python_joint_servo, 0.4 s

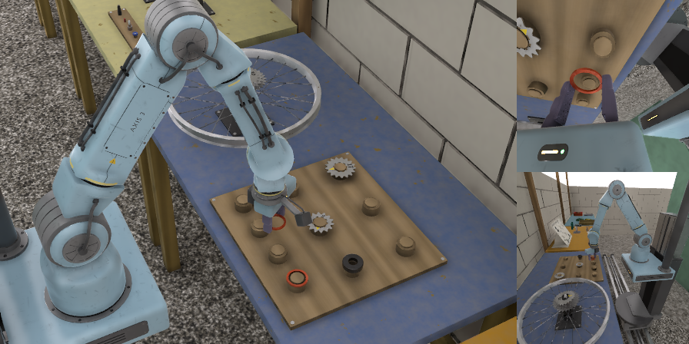R joints -1 30 -7 130 5 23 -143, 440 -29 894, 0 1 -100, -84 -54 0, 43. Torso joints 536. Base. Camera -16 -909 1949, 33 66 -67, 89 -45 -1
arm.servo_j([-0.020, 0.531, -0.119, 2.273, 0.090, 0.403, -2.501])
arm.gripper.move(0.043)
torso.move(0.536)
base.move(0.000, 0.000, 0.000)

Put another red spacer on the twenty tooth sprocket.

arm.servo_j([-0.318, 0.470, -0.226, 2.158, 0.052, 0.618, -2.261])
arm.gripper.move(0.034)
